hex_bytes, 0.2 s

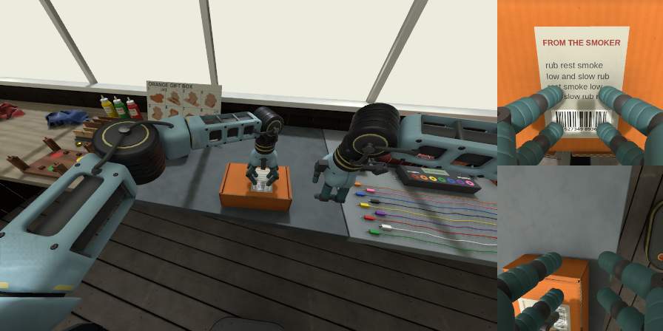R 206 358 292, 2 97 25, -10 25 -96, 29, tips 18 -23 131, 19 23 131, -19 23 131, -19 -23 131. L 47 439 401, -1 100 0, 99 1 -11, 29, tips 18 23 132, 19 -22 131, -19 -23 131, -19 23 131. Base. Head 6 43. Camera 537, 0 68 73, 100 0 0

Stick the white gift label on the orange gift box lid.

8008047FA8048067FBBCE8008008008008008008008008008008008007C57FD87A800800800BB88008008008007F37FF800800800800800800800800800800800
